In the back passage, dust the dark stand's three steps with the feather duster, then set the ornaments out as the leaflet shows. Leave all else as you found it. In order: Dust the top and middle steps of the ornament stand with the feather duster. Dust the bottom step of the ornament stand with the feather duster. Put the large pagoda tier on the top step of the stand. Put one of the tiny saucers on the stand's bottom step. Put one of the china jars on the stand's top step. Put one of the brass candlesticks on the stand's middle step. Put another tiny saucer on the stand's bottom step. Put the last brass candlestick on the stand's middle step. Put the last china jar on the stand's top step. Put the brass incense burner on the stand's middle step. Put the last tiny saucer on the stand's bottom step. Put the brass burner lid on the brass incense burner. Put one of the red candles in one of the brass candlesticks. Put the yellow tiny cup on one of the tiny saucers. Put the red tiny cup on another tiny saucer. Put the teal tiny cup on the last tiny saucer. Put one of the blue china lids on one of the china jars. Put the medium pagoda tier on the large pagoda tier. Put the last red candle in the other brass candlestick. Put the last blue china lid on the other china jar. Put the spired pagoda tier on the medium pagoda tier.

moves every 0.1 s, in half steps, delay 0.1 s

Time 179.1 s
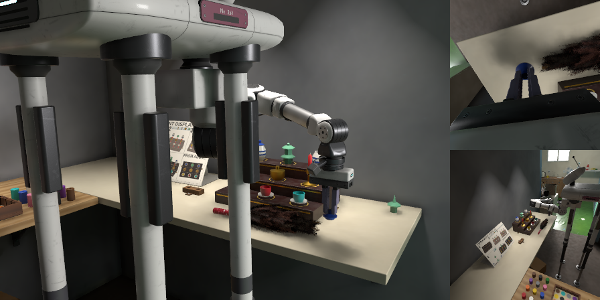C511 R572593507501600500419501559012e516517578

R524438584
R523444588
R523448590
R522452594
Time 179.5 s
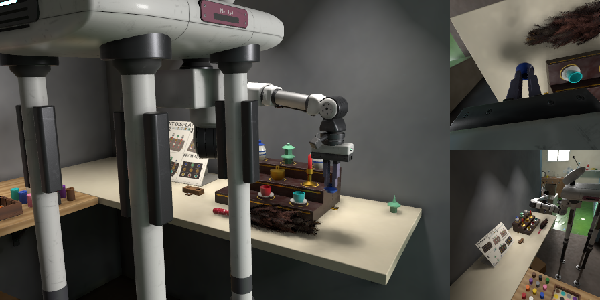C511 R577580525501600499419501559012e503514580

R522456596
R519460597
R519462599502500500500
R518466601
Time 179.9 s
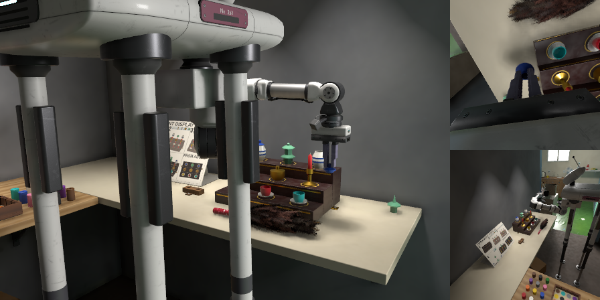C511 R581570546501600499419501559012e497514581

R518470601
R516472603
R515474605
R513478604
